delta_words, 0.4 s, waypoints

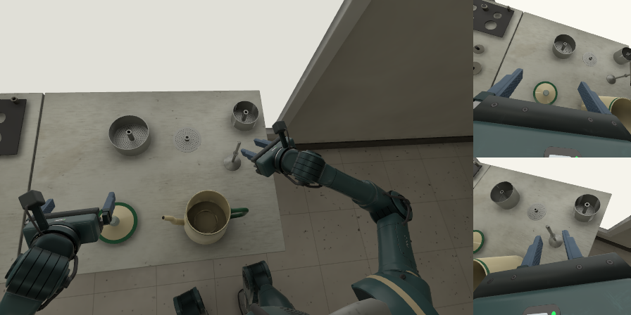R 144 710 318, -46 72 52, 75 0 67, 40. L -243 628 133, -11 74 66, 99 0 16, 110. Base. Camera 899, 13 92 37, 99 -14 0

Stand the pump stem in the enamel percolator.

R left 33 down 43 away 24 tipnear 1 close 16 L right 0 B500500500
